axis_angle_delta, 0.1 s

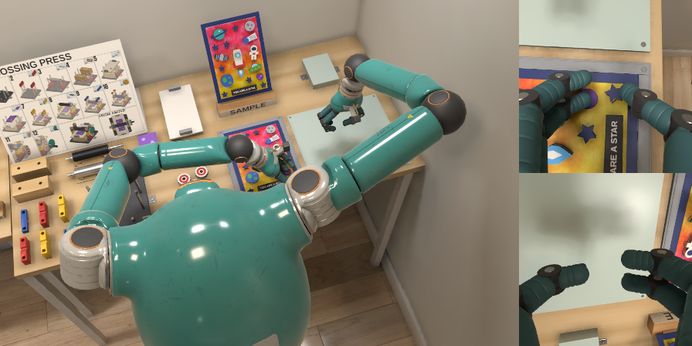R 377 -434 108, 0 15 -99, -3 99 15, 27, tips 0 -23 130, 12 21 131, -12 21 131. L 309 -271 35, 2 -59 -81, -100 -1 -1, 26, tips 0 22 145, 12 -21 146, -12 -21 145. Base. Camera -483 -23 1381, 52 -10 -85, -26 -96 -4

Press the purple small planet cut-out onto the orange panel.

right position: 0.0 0.0 0.0; gripper: 2.6; thumb: 0.0 0.0 0.1; index: 0.0 0.0 0.0; middle: 0.0 0.0 0.0
left position: -0.1 0.1 0.2; rotation: 0.59 0.81 0.03 0.7; gripper: 2.6; thumb: 0.0 0.0 0.0; index: 0.0 -0.1 0.0; middle: 0.0 -0.1 0.1
base: 0.0 0.0 0.0
